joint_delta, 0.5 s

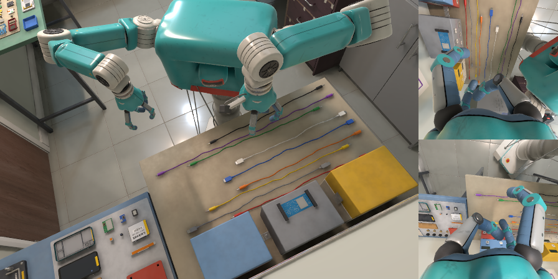R joints 110 61 -72 108 119 -97 -16, 383 -166 289, 0 0 -100, 0 100 0, 3, tips 0 23 85, 48 0 123, 0 40 124, -48 0 123. L joints 143 65 -106 93 -43 99 -40, 387 219 405, 0 0 -100, 0 -100 0, 3, tips 0 -23 85, 48 0 123, 0 -40 123, -48 0 123. Torso joints 422. Base. Camera 760 273 1021, -40 -23 -89, -26 96 -13

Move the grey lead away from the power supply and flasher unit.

R499498499496498500498501i501500500m500500500r499500500 L498499500498499500498501t500500500i499500500m500499500r500500500 B500493596
